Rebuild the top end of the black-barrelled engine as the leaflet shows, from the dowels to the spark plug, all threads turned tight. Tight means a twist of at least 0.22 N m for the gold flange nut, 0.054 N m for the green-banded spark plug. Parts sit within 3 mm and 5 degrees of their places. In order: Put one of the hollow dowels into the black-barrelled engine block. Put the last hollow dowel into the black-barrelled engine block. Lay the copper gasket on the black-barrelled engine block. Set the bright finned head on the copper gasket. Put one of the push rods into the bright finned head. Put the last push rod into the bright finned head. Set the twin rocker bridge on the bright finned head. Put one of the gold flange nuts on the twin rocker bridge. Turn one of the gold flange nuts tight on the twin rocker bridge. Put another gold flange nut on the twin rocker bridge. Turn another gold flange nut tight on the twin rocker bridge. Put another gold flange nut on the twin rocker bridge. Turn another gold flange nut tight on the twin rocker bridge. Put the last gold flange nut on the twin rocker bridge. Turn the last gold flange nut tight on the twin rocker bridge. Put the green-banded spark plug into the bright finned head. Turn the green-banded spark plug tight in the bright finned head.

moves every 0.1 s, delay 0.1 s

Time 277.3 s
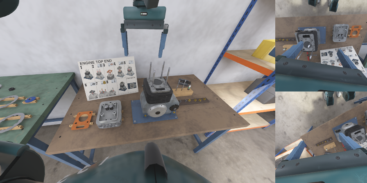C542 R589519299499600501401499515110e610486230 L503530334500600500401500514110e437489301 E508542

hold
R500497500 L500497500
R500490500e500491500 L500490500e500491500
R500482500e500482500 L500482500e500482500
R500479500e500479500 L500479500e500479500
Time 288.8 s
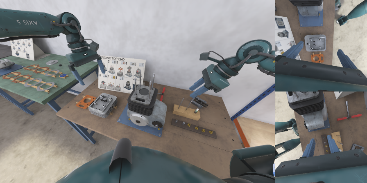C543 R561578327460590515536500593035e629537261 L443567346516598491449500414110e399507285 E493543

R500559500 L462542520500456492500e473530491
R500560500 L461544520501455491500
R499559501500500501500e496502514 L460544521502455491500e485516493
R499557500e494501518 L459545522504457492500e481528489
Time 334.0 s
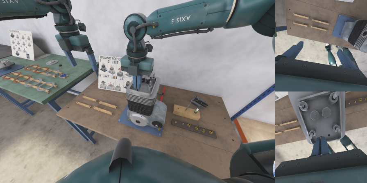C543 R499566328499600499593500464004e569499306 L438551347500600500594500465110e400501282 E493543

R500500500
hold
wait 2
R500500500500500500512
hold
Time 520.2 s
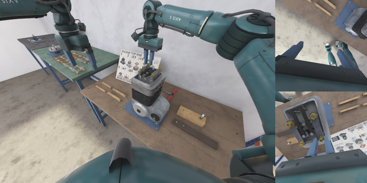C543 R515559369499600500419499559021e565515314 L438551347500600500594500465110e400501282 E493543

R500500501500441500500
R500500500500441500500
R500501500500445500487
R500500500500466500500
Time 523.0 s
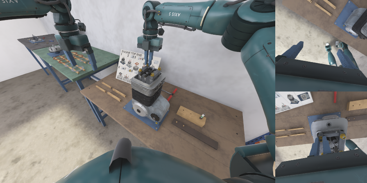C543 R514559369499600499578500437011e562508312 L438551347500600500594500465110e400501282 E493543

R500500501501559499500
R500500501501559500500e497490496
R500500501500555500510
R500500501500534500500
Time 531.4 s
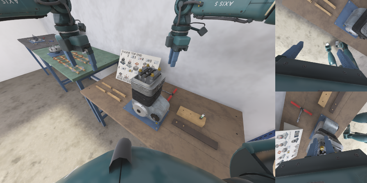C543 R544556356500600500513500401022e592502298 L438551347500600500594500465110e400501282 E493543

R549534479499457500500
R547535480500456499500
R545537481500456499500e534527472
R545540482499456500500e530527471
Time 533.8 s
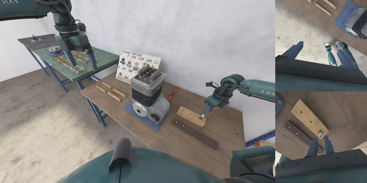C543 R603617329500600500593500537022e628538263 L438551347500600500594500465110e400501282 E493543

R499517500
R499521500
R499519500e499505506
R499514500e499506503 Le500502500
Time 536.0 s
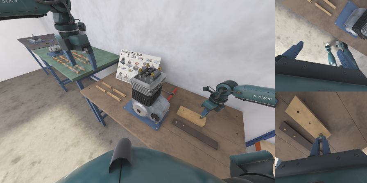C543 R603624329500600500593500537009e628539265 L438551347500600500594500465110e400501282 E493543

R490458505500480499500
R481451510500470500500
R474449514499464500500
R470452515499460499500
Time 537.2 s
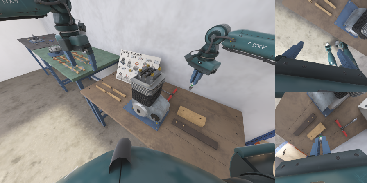C543 R571573346500600500453500588009e616525285 L438551347500600500594500465110e400501282 E493543

R468474515500456500500
R465473517499455500500e471485524
R463475519499456500500e466485525
R457475522500456500500e460486526
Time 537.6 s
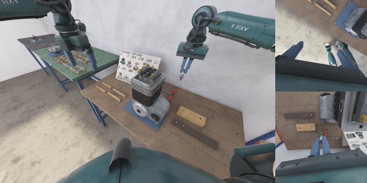C543 R556561354500600500408500539009e605519296 L438551347500600500594500465110e400502282 E493543

R453476523500458500500e453488527
R451483524499462500500e449491524
R452490524499467501500
R462498519500476500500
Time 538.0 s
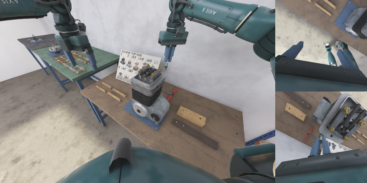C543 R535552365499600499402499480009e585514308 L438551347500600500594500465110e400501282 E493543

R475502513501485500500
R488503506501492500500
R497501502
hold
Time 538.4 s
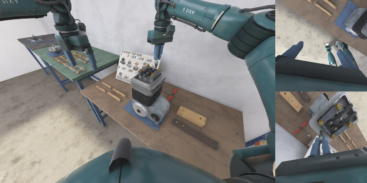C543 R526553369499600499408499460009e571514312 L438551347500600500594500465110e400501282 E493543

hold
hold
hold
R501500500
hold
R501500500
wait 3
R500505500
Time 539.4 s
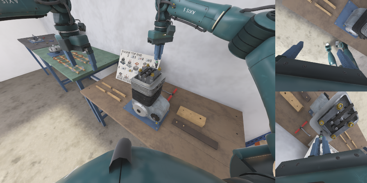C543 R527553370499600500408499460009e572514312 L438551347500600500594500465110e400501282 E493543

R500510500499500501500
R500513500
R499512500
R500509500
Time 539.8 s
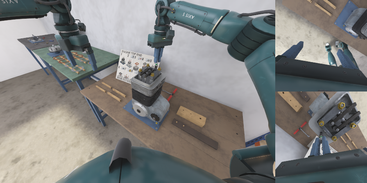C543 R526557370499600499408498460009e573516313 L438551347500600500594500465110e400501282 E493543

R500506501
R500505500
R500505500
R500505500
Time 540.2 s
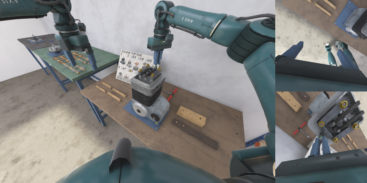C543 R526560370499600499408498460009e573517313 L438551347500600500594500465110e400501282 E493543

R500504500
R500502500
hold
hold
R500501500500525500500
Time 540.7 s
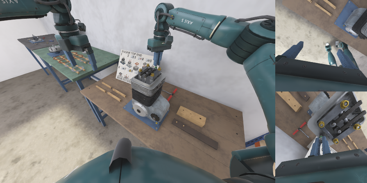C543 R526561370499600499408498460009e574518313 L438551347500600500594500465110e400501282 E493543

R500501500500550500500
R500501500500558499500e500494498
R500501500500559499500
R500501500500559499500
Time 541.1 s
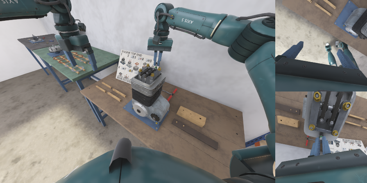C543 R526561370499600499404499529009e574517313 L438551347500600500594500465110e400502282 E493543

R500501500500559500500
R500501500500559500500
R500501500499559499500e497494498
R500501500499559499500
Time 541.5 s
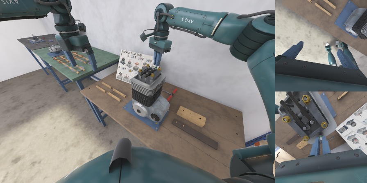C543 R526561370498600499464500593009e574515312 L438551347500600500594500465110e400501282 E493543

R500501500500558499500
R501501500500559499500
R501501500500560499500
R501501500500558499500e498493498
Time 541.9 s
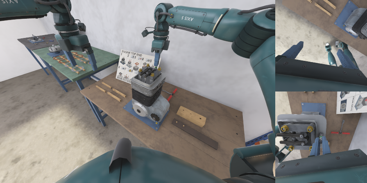C543 R526561370499600499550501586009e573513312 L438551347500600500594500465110e400501282 E493543

R501501499499558499500
R501501499499559500500
R500501499500559499500
R500502499500559499500e497492497
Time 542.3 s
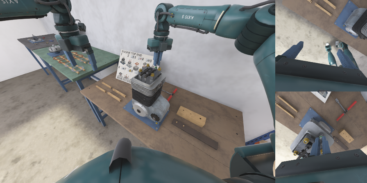C543 R526561370498600499599502515009e572510311 L438551347500600500594500465110e400501282 E493543

R500502499499558499500
R500502499499559499500
R500502498499559499500
R500502498499558499500
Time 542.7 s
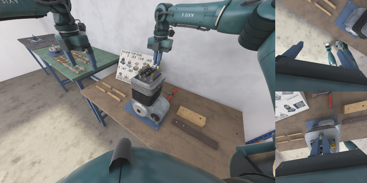C543 R527561370498600500574501432009e571507310 L438551347500600500594500465110e400501282 E493543

R500502498499558499500
R500502498499559499500e494490496
R500502498499555499500
R500502499499535499500
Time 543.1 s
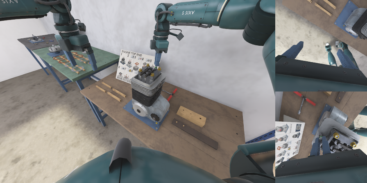C543 R527561370498600500495500400009e570504308 L438551347500600500594500465110e400501282 E493543

hold
R500502499
hold
R500500500500500500500
hold
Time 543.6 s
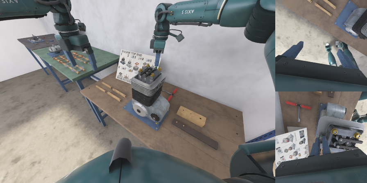C543 R527561370498600500474499403009e569502308 L438551347500600500594500465110e400501282 E493543

hold
hold
R500500500500500500508
hold
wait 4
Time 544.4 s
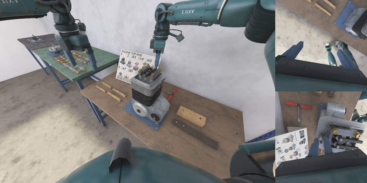C543 R527561370498600500474499404017e569502308 L438551347500600500594500465110e400501282 E493543

R500500500500498500500
R500499500500479500500
R499497501500456500500
R499497501500444500500
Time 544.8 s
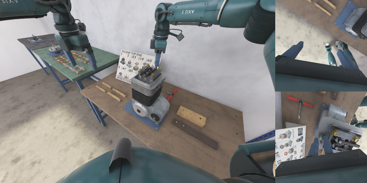C543 R527560370498600500496500400017e569503308 L438551347500600500594500465110e400501282 E493543

R500499500500441501500
R500500499500442501500
R500500500500441500500
R499500500500441500500
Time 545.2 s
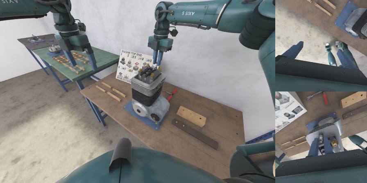C543 R526560370498600499575501434017e571506309 L438551347500600500594500465110e400501282 E493543

R499500500500441501500e502504501
R500500499500442501500
R501500500500442501500
R500500500500440501500
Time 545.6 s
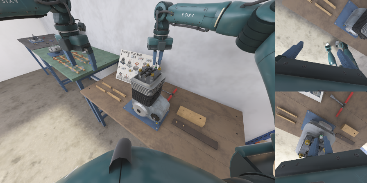C543 R526560370499600499598502517017e571509310 L438551347500600500594500465110e400501282 E493543

R500500500501441501500
R500500499501441500500
R500500500500441500500e501503500
R500501500500442500500
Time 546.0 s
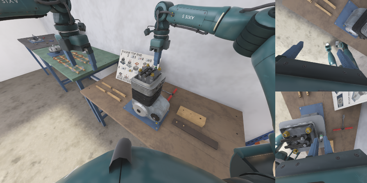C543 R526560370499600500547501588017e573512311 L438551347500600500594500465110e400501282 E493543

R500500500500442501500
R501500500500441501500
R501500501500441500500
R500501500500441500500
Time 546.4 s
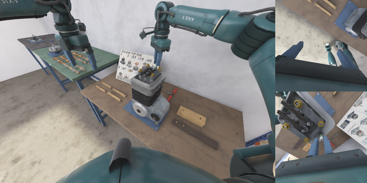C543 R527560370498600499461500592017e573514312 L438551347500600500594500465110e400501282 E493543

R500500500500441501500
R500500500500442501500e500502501
R500500500500442500500
R499499500500441500500
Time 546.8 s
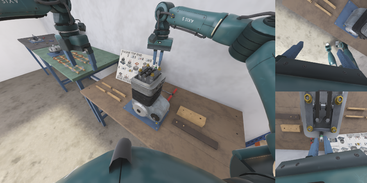C543 R527560370498600499404499527017e574516313 L438551347500600500594500465110e400501282 E493543

R500500501500443500490
R501501501500461500500
R500501500500485500500
hold
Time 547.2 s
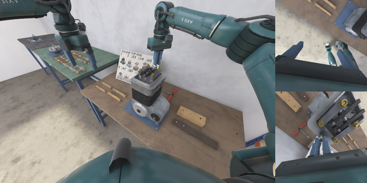C543 R526560370499600499408498461009e573518313 L438551347500600500594500465110e400501282 E493543

R501500500500502500500
R501500500500521500497
R501500500500544500500
R501500500500556499500e499493498
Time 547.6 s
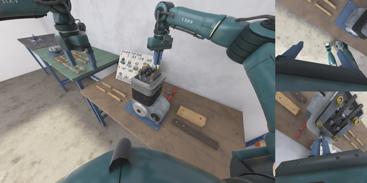C543 R526560370498600499402498481009e574518313 L438551347500600500594500465110e400501282 E493543

R501500499500559499500
R501500499500560499500
R500500499500560500500
R500500500499559499500
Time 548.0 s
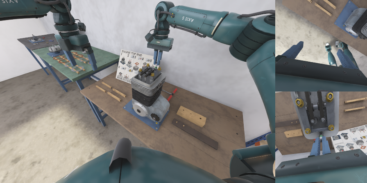C543 R526560370499600500424499565008e574515312 L438551347500600500594500465110e400501282 E493543

R500500500499558499500
R500500499500558499500e499492497
R500500499500559499500
R500500500500560500500
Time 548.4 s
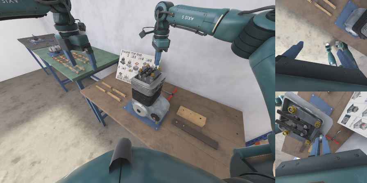C543 R526560370499600499502501600009e573513312 L438551347500600500594500465110e400501282 E493543

R500500500500559500500
R500500500500558499500
R500500500499559499500
R500500500500559499500e497492498
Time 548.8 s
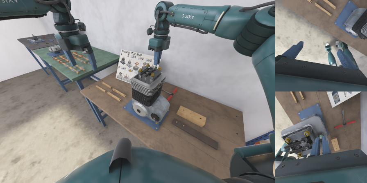C543 R526560370499600499580501561009e572511311 L438550347500600500594500465110e400501282 E493543

R500500500500559499500
R500500500500559499500
R500500500500559499500
R500500500500559500500e496492498
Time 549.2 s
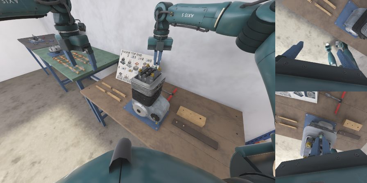C543 R526560370499600499597501475009e571509310 L438551347500600500594500465110e400501282 E493543

R500500500500559500500
R500501500500559499500
R500501500499559499500
R501501500499559499500
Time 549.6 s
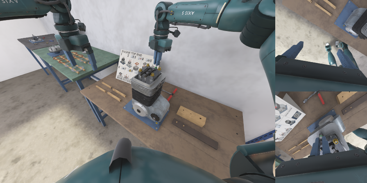C543 R526560370498600500541500409008e570505309 L438551347500600500594500465110e400501282 E493543

R501501500500557499509e495490496
R501501500500539499500
hold
R500499500500503500500
